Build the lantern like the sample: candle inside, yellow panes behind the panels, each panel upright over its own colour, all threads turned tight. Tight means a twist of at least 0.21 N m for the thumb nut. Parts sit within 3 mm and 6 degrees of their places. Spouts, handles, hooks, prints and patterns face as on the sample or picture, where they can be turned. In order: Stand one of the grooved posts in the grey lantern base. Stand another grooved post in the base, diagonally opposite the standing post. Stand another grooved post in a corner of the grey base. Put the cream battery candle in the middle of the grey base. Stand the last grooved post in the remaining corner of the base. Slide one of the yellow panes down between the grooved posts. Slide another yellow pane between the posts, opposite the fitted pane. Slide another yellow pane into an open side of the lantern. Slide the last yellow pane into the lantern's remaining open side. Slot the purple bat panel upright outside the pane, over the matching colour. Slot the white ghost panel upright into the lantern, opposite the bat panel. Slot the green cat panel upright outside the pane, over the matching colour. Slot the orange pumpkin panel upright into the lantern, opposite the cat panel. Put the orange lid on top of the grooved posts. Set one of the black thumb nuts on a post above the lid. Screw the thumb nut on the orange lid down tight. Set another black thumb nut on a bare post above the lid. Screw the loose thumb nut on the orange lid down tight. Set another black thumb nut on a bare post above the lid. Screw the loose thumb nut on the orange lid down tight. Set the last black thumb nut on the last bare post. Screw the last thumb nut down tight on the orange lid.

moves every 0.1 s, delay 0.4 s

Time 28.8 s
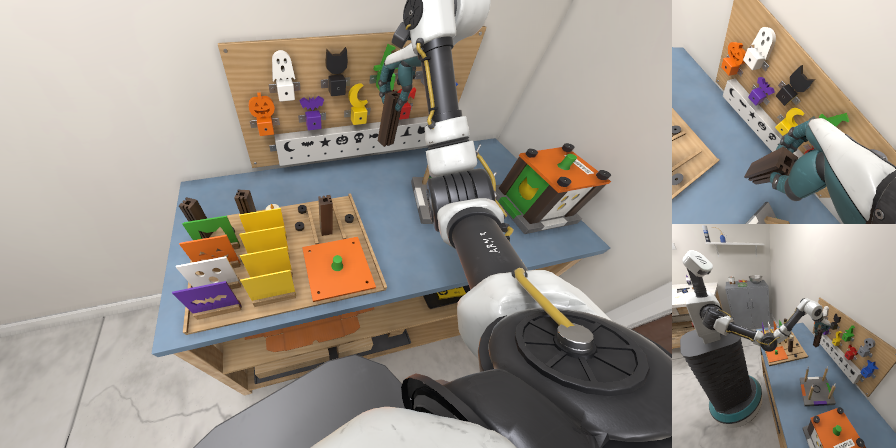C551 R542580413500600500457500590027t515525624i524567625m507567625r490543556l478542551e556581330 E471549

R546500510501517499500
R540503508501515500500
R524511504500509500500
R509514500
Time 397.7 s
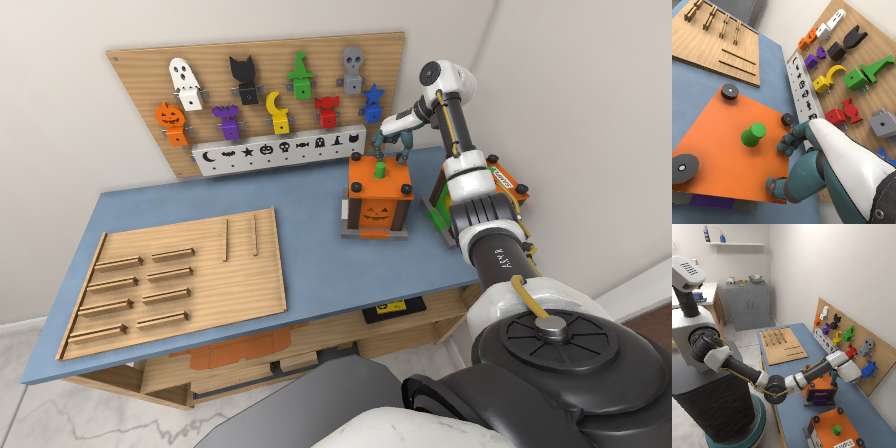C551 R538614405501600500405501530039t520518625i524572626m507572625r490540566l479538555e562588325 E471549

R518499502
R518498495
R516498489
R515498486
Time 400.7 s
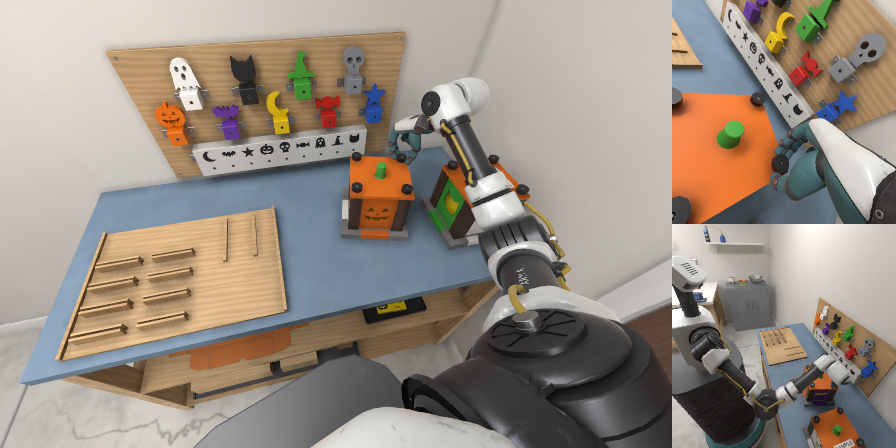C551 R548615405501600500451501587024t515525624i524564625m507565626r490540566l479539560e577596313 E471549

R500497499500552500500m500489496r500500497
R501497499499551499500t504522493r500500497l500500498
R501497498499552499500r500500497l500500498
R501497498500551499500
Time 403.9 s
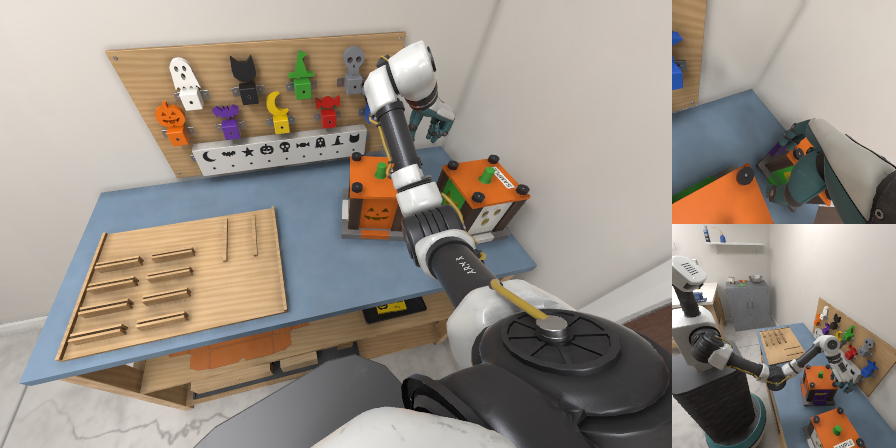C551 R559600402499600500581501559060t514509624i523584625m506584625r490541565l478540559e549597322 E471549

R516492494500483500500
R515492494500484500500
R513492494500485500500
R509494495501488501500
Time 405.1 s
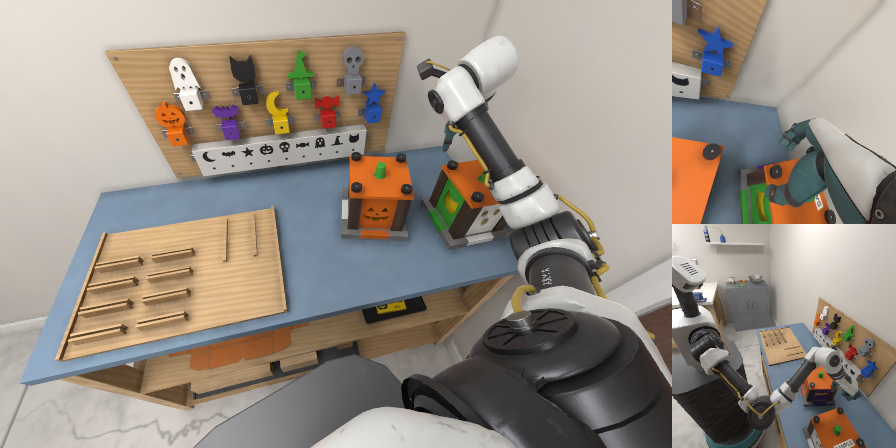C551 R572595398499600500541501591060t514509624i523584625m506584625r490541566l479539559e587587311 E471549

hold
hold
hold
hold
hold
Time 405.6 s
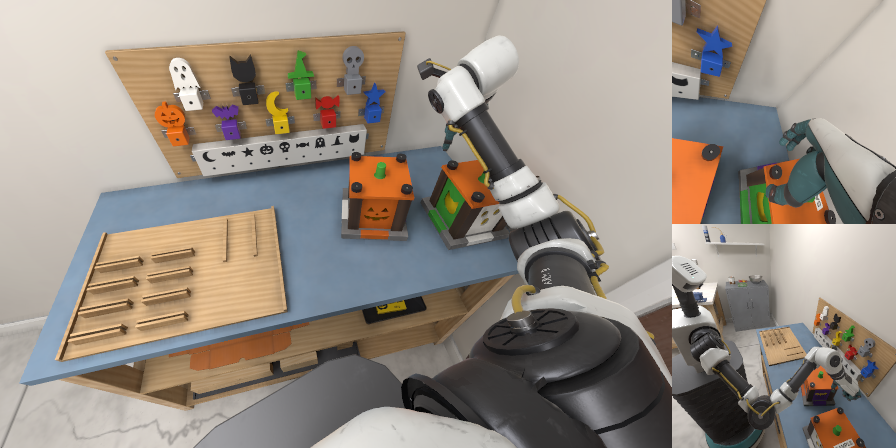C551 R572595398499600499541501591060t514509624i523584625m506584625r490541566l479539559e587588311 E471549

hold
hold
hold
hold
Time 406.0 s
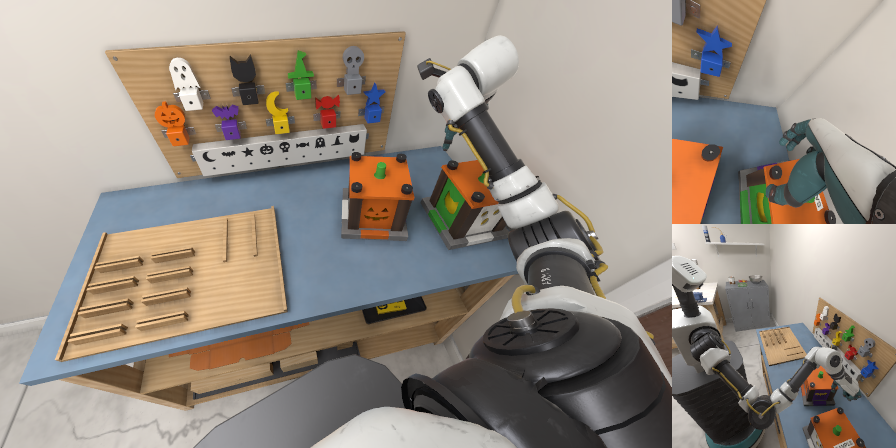C551 R572595398499600500541501591060t514509624i523584625m506584625r490541566l479539559e587588311 E471549

hold
hold
hold
hold
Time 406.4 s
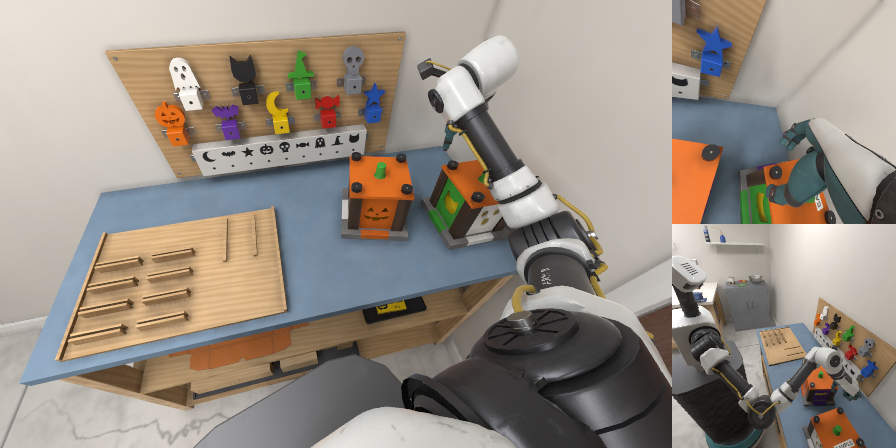C551 R572595398499600500541501591060t514509624i523584625m506584625r490541566l479539559e587588311 E471549

done
